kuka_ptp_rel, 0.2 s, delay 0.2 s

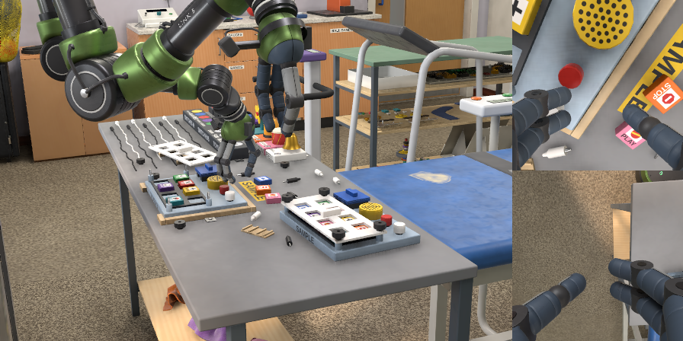R joints 41 10 121 -28 -100 -146, 377 -548 1151, 0 0 -100, -4 100 0, 20, tips 0 -19 145, 12 18 147, -12 18 147. L joints -24 2 82 -32 -62 -120, 493 86 871, -4 -2 -100, 90 44 -4, 45, tips 0 31 144, 12 -31 146, -12 -31 146. Torso joints 799. Base. Camera 48 -1457 1387, 29 91 -30, 95 -31 -3

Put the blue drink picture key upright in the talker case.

R: PTP_REL {A1 0.05, A2 -0.04, A3 0.09, A4 0.04, A5 -0.01, A6 -0.04}
R: GRIP(20.3)
L: PTP_REL {A1 5.46, A2 2.81, A3 -3.76, A4 5.12, A5 4.76, A6 -10.14}
L: GRIP(50.1)
